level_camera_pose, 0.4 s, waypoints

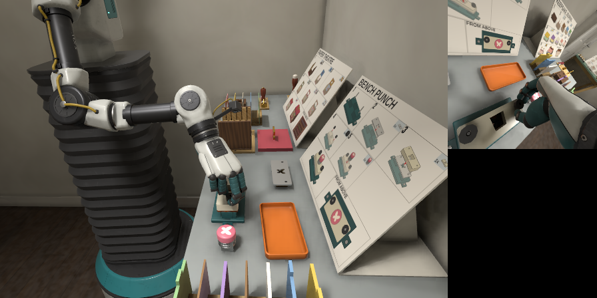R -13 387 504, 1 100 0, 54 0 -84, 21, tips 15 29 124, 24 66 125, 6 65 126, -10 43 56, -22 42 51. Base. Camera 460, -3 47 88, 100 7 0
R497597376501600500554500416021t500500500i500500500m500500500r500500500l500500500 B500500500

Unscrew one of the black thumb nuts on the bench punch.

R497597376500600500464500407019t500502501i500502501m501496500r500498510l501497508
